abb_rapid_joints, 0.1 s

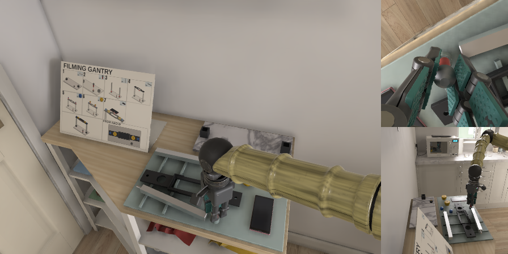R joints 110 36 62 120 96 68 -70, 612 -70 65, 1 0 -100, 51 86 1, 20. Torso joints 589. Camera 232 -277 765, 61 44 -66, 56 -83 -5
MoveAbsJ [109.9,36.2,61.9,120.3,96.1,68.1,-70.3], vmax, fine, tool0;
g_MoveTo 20.4;
Set_torso [588.9];

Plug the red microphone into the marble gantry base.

MoveAbsJ [110.6,36.4,62.2,120.4,96.9,68.6,-70.6], vmax, fine, tool0;
g_MoveTo 0.0;
